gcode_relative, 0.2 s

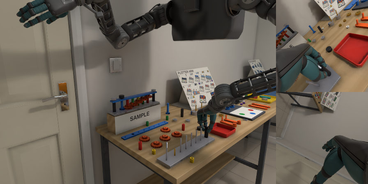R 744 -135 534, 53 -72 -44, 75 64 -15, 96, tips 15 -12 123, 21 106 124, 4 106 125, -13 107 122. L 123 128 57, -1 -1 -100, 33 94 -1, 10, tips 15 -33 124, 24 -59 126, 6 -58 125, -10 -43 56. Base. Camera 923 579 451, -62 -75 -23, -77 64 -2

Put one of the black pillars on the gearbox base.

T2 G91 G1 X0.0 Y0.0 Z-0.3 A0.0 B0.0 C0.0 S10.3
T2 M100 (thumb) -0.9 8.8 2.4
T2 M100 (index) 0.8 -5.0 1.3
T2 M100 (middle) 0.1 -3.8 1.4
